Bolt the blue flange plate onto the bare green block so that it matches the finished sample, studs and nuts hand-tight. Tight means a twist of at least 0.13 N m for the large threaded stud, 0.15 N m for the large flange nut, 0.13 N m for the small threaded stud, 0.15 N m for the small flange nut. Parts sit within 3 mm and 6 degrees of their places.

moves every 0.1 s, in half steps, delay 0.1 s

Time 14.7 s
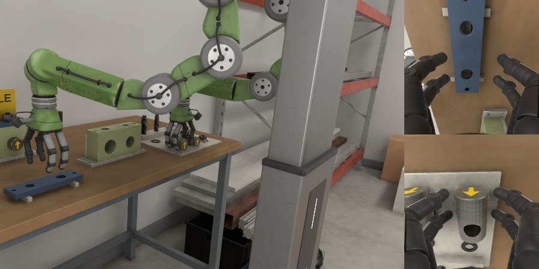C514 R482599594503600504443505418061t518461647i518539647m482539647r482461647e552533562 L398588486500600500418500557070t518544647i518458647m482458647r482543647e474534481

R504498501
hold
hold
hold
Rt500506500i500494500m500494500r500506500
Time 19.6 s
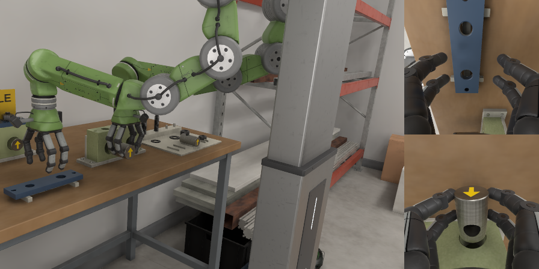C514 R441592537500600501444501417041t518472646i518529646m482529646r482472646e517527551 L397588486500600500418500557070t518544647i518458647m482458647r482543647e474534481

R484494515503500503500
R480490516
R483492515
R481490514
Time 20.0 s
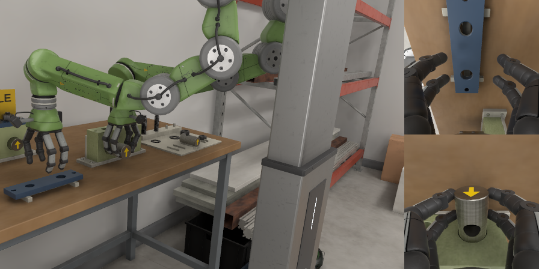C514 R437593540499600504444503417041t518472646i518529646m482529646r482472646e514526552 L397588486500600500418500557070t518544647i518458647m482458647r482543647e475534481

R485492511
R492490507
R500490502
hold
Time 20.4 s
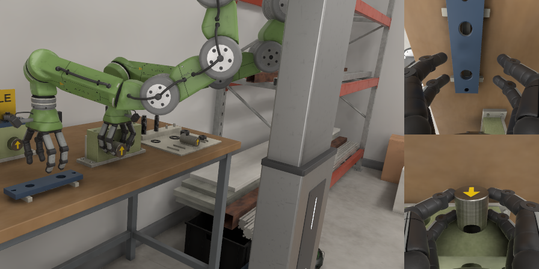C514 R433593543499600504444502417041t518472646i518529646m482529646r482472646e510525552 L397588486500600500418500557070t518544647i518458647m482458647r482543647e475534481

hold
R502498500t500511497i500483496m500483495r500517495
Rt500499500i500499500m500499500r500501500
Ri500501500m500501500r500499500
Rt500499500i500501500m500502500r500499500
